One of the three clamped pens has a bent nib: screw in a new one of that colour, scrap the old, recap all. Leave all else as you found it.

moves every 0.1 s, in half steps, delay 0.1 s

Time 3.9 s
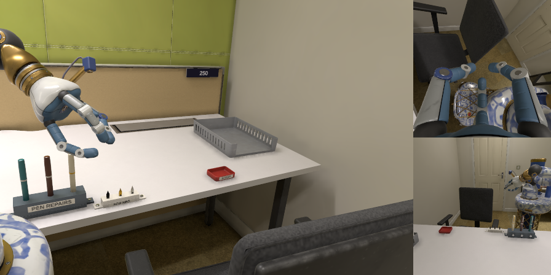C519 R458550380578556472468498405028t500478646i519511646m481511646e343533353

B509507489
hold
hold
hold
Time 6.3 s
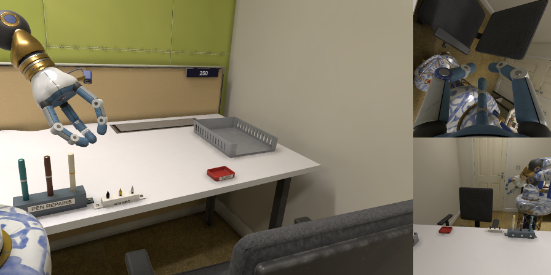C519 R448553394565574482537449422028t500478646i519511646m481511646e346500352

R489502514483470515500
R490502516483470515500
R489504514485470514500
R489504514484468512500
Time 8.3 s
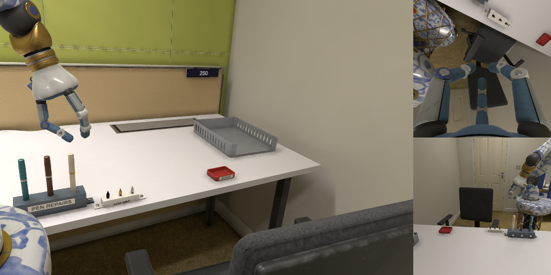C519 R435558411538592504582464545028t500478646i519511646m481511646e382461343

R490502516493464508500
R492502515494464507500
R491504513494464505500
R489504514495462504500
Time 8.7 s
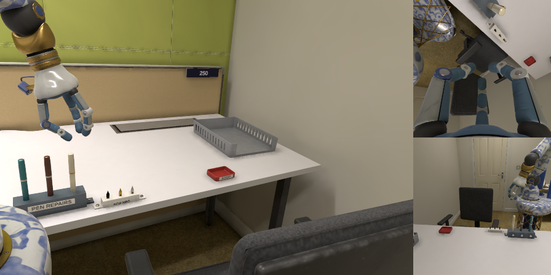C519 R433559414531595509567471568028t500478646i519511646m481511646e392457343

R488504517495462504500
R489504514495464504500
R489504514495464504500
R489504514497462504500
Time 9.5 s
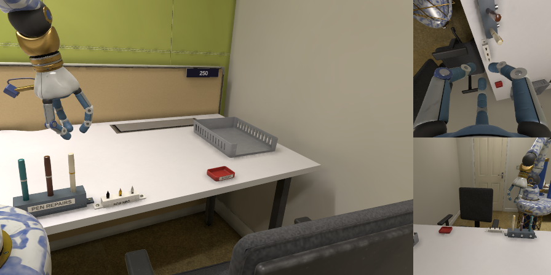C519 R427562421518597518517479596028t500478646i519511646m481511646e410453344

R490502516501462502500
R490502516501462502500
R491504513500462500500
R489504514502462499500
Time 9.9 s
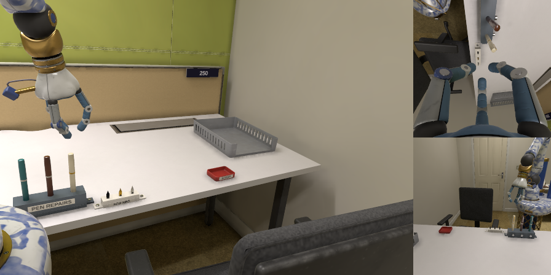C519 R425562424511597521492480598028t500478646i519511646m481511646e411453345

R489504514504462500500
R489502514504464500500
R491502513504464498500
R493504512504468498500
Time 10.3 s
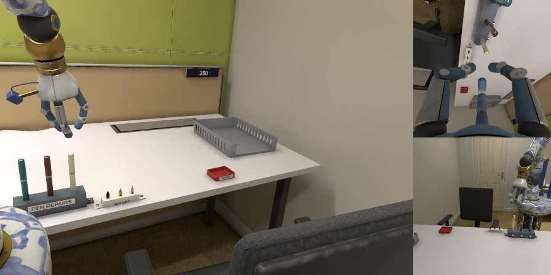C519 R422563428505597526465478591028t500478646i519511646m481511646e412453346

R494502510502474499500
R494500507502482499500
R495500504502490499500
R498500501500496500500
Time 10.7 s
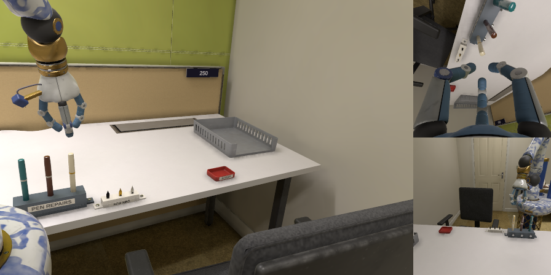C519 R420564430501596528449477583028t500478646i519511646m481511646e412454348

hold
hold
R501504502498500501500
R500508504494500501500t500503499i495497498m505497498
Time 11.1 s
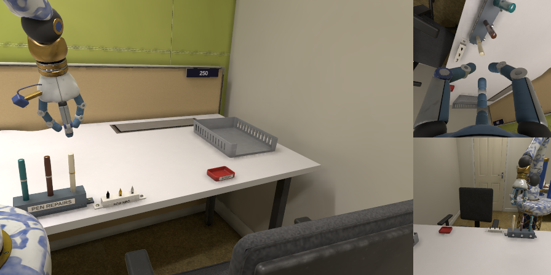C519 R420564430500596527449477583028t500478646i519511646m481511646e412454349

R498512505487500500500t500501500i499499500m501499500
R499518507482500500500t500503499i496497498m504497498
R501526511478500500500t500499501i501501501m499501501
R499534512473500499500
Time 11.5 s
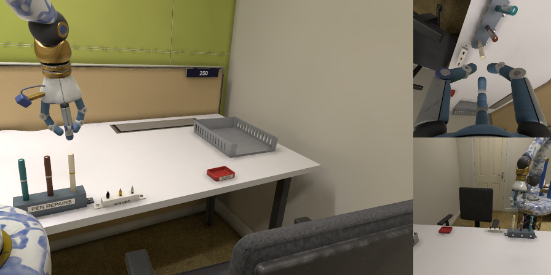C519 R420568431500599517449486585022t500480646i516509645m484509645e407456355

R497542512476498500500
R497546508482498500500
R502548504491500500500m499500500
R501548502i501500500
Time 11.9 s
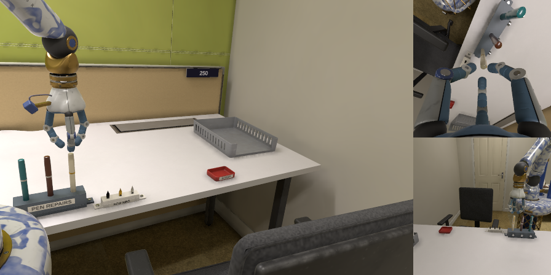C519 R420577432500600500448500585025t500479647i517510646m483510646e399463369

R500546500
R500542500
R500530500
R500518500t500504500i498499500m502499500
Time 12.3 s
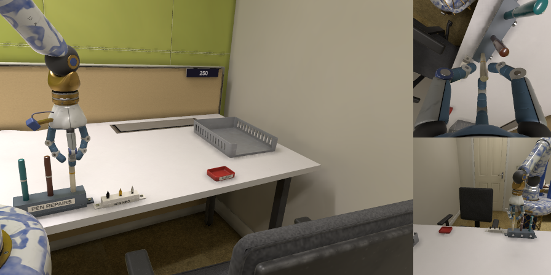C519 R420588433500600500448500586026t500479647i518510646m482510646e397468377

R499510498t500506500i493496500m507496500
R500504500t500506500i491495500m509495500
Rt500506500i496498500m504498500
R500502500i497499499
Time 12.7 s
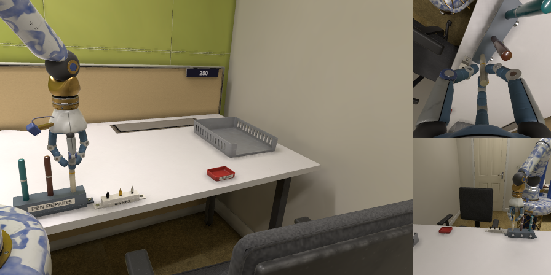C519 R420589433500600500448500586014t500486647i513507647m486508648e397469378

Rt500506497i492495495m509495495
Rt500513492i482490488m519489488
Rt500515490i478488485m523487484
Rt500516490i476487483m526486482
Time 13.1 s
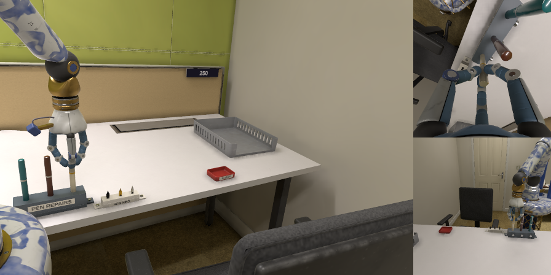C519 R420589433500600500448500586009t500490645i511505645m487506646e397469378

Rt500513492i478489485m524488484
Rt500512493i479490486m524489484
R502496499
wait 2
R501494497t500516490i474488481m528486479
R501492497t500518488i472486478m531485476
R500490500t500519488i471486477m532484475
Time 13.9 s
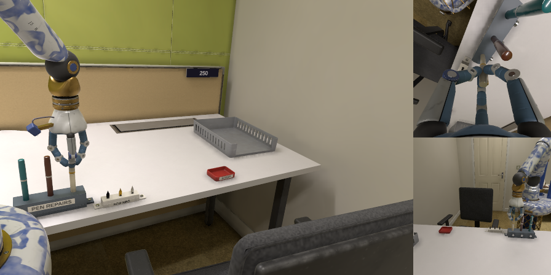C519 R420589432500600500448500586007t500491644i511505645m487506646e398468377

R500494500t500513492i476489484m527488482
R500494500t500509495i479494488m525489484
R497492504t500509494i481495488m519495488
R497492504t500512491i478493484m521494485e493500499
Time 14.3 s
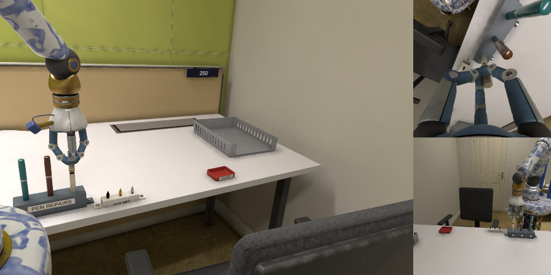C519 R420588432500600500449500586000t500495642i507498642m493498642e398468377

R497492504t500492504i502507504m497508505
R497492504t500498501i495504500m503505501
R497492504t500508496i483497491m515498492
Rt500497503i499505502m500507503
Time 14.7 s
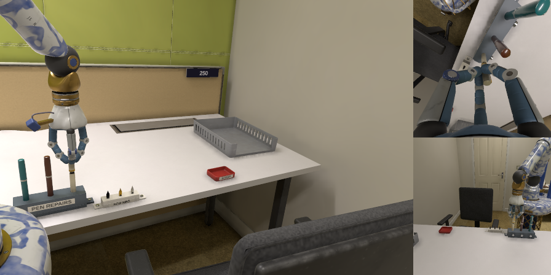C519 R420586432500600500448500586002t500492644i510500645m491498644e397468376

Rt500501500i493501498m507503499
Rt500497502i500505502m500507502
Rt500499501i500504501m500504501
R500500500i500505501
Ri499505501m501504501
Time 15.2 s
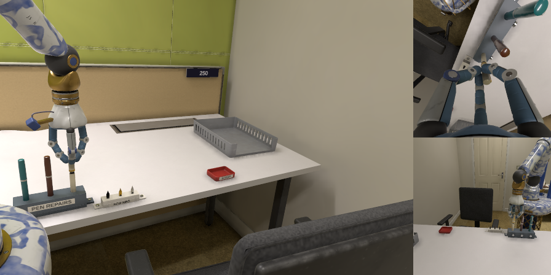C519 R420586432500600500448500586006t500490646i511501646m489500646e397468376

Ri498506501m502505501
Rm502505501
Ri497505500m502506501
R500500500i497505499m503506500
Ri496505499m503507500
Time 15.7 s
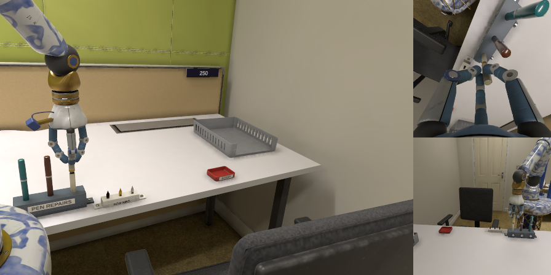C519 R420586431500600500448500586006t500490647i511505647m489502647e397467376

Rm504507500
Rm504507500
Ri495503499m505507500
Rt500494500i500506499m499510499
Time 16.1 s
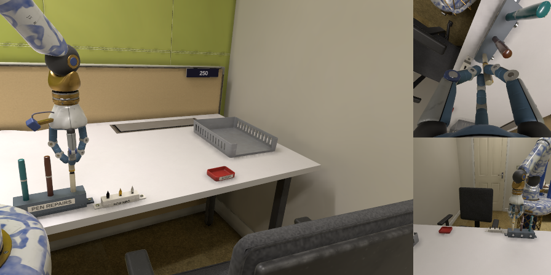C519 R421586431500600500448500586007t500490647i511506647m489504647e397467376

Rt500489500i506509499m494513499
Ri507509498m493513499
Ri507508499m494512500
Ri504501500m496502500
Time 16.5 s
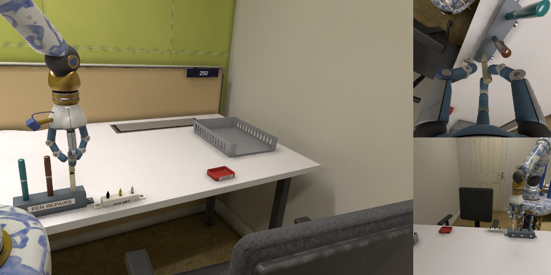C519 R420586432500600500448500586029t500479647i517515645m483517646e397467376

Ri501497501m498495501
R499502503i500495501m500493501
R496504506500498500500m501495500
R495506509
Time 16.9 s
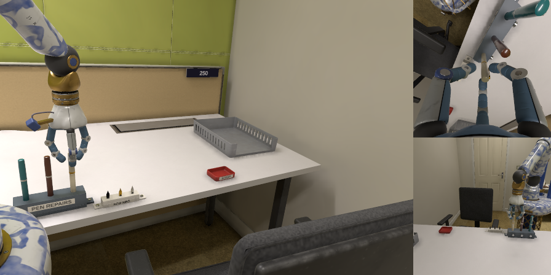C519 R420586432500600500448500585028t500479647i519511647m481512647e397468376

R495508509
R498506505t500506500i495497500m505497500
R499504503t500511500i491495500m509494500
Rt500503498i496498498m504497498
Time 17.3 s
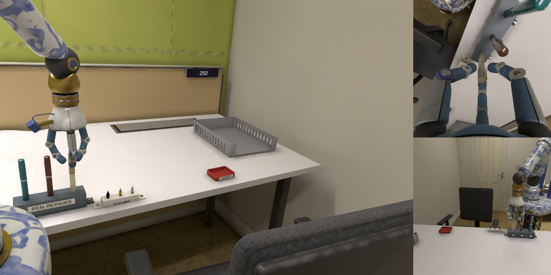C519 R419588434500600500448500585018t500484647i515509647m485509647e396469378

R500502500t500501500i499499500m501499500
Rt500502499i498499499m502499499
Rt500508498i492496497m508496497
Rt500512495i487492493m513492493
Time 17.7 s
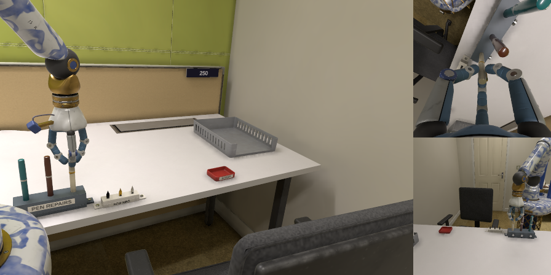C519 R419588434500600500448500585012t500486646i512507646m488507646e396469378

Rt500512495i485492492m515491492
Ri486492492
hold
Rt500511494
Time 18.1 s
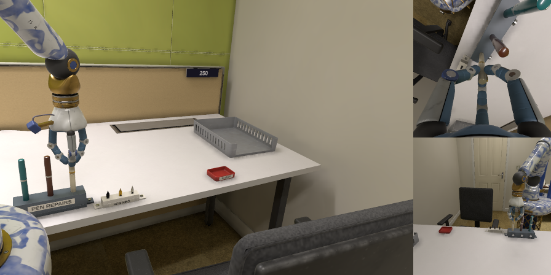C519 R419588434500600500448500585009t500487646i511506646m489506646e396469378

R498502501
hold
hold
R500492500
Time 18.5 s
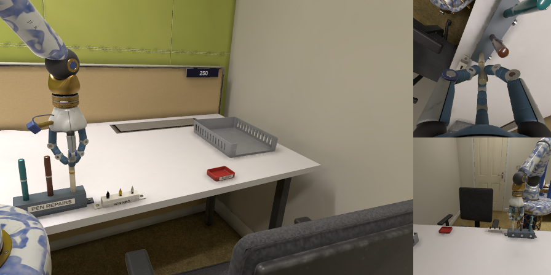C519 R419588434500600500448500585009t500487646i511506646m489506646e396469378

R500482500
R500464500
R500450500
R499444498
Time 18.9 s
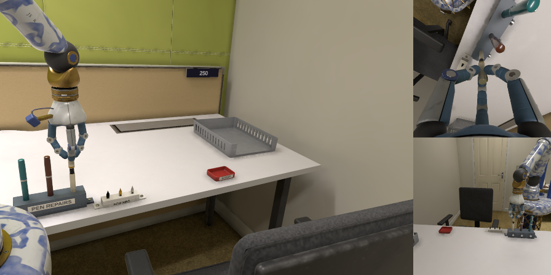C519 R419581434500600500448500585009t500487646i511506646m489506646e398466374

R501446497
R502460499
R501476502
R500488500
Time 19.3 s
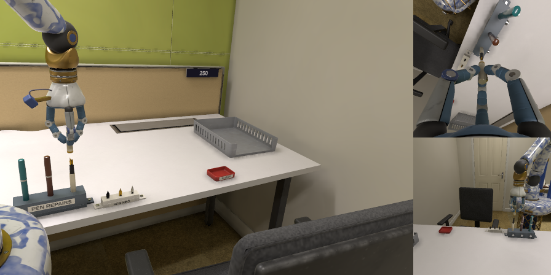C519 R419572434500600500448500585009t500487646i511506646m489506646e399463369

R500496500
hold
hold
hold
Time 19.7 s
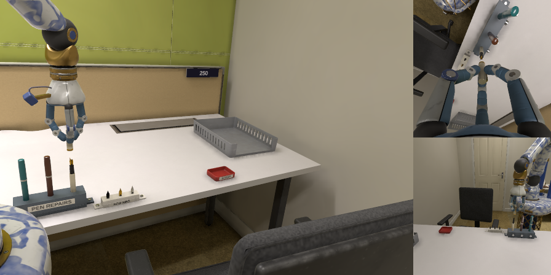C519 R419572434500600500448500585009t500487646i511506646m489506646e399463369

R497496504
R494496510
R488514521i488492492
R481536534
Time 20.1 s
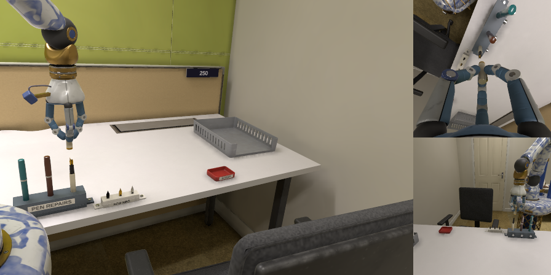C519 R418573436500600500448500585009t500487646i511506646m489506646e398464371

R475558541e468544555
R472572544
R473580546
R472582544
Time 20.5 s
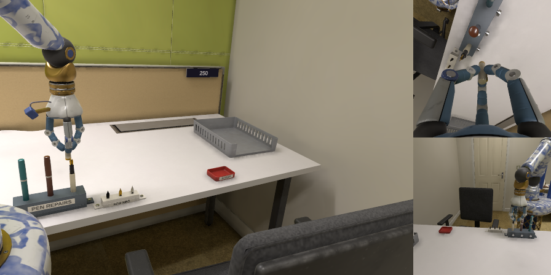C519 R412585444500600499448501585009t500487646i511506645m489506646e393472380

R475584541
R479582534
R485570525
R491558513e493540528
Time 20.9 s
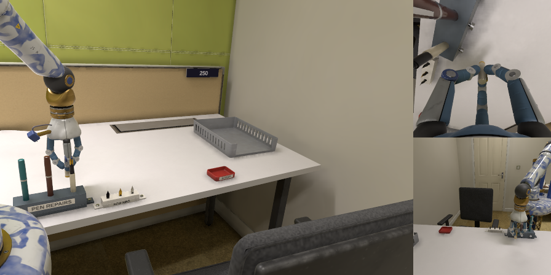C519 R408604452500600499448501585009t500487646i511506645m489506646e390485392

R496544506e493530519
R499530503
R500520500
R502514499
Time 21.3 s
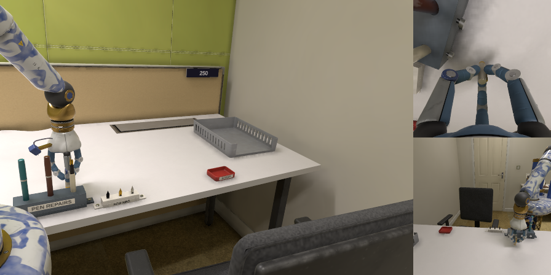C519 R407613453500600500448500585009t500487646i511506645m489506646e389492398

R500506500
hold
hold
Rt500509496i490495495m510493494
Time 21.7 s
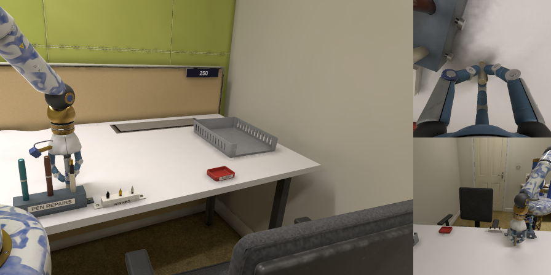C519 R407614453500600500448500585009t500488646i511506645m489506646e389493398

Rt500503499i497498499m504498498
Rt500499500i501500500m499500500
Rt500499500i501500500m499501500
Rt500498500i501501500m499501500
Rt500498500i502501500m498501500
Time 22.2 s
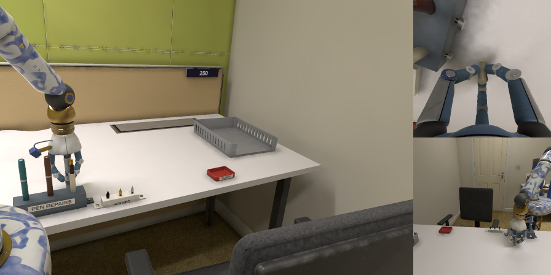C519 R407614453500600500448500585012t500486646i513507646m488507646e389493398

Rt500494500i505503500m495503500
Rt500494500i506504500m494503500
Rt500495500
hold
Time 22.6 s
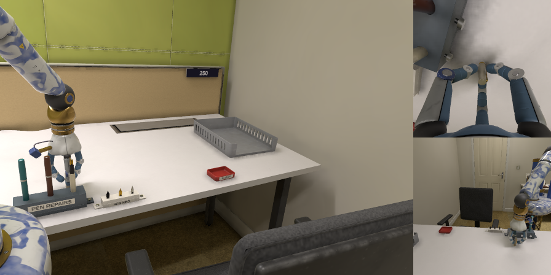C519 R407614453500600500448500585022t500481647i516509646m484510646e389493398

R500498500i501501501
R500490500
R502478499
R502458499
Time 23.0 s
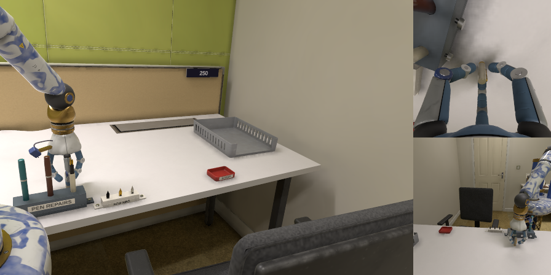C519 R407612453500600500448500585028t500478647i519511647m481511646e389491397

R501442497498502501500t500503500i497498500m502499500
R502442495498512501500t500505500i495497500m504498500
R505448491500524500500t500502500i498499500m502499500
R509456487500532500500t500503499i495497498m505497499
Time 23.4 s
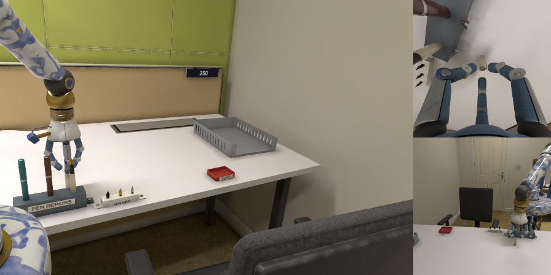C519 R407601453500600500453500588022t500482647i516509647m483510646e389484391

R511464481498534501500t500501500i499499500m501499500
R513466481498536501500t500502499i497498499m502499499e490482478
R514466478500536500500t500505498i493496497m505497497
R515468475500534500500t500500501i501500501m500500501
